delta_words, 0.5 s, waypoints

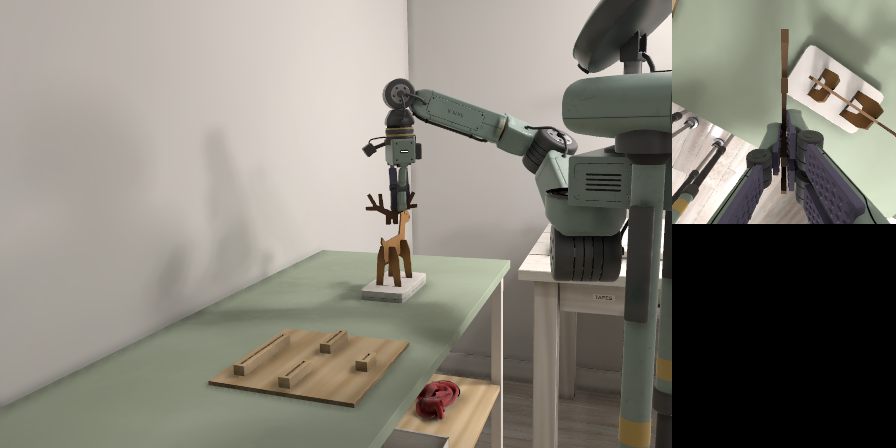R 140 215 1467, 0 100 -1, -13 1 99, 3. Base. Camera 452, -1 17 98, 100 4 0

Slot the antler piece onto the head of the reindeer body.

R right 42 up 36 away 167 tipaway 1 cw 30 close 3 B500500500
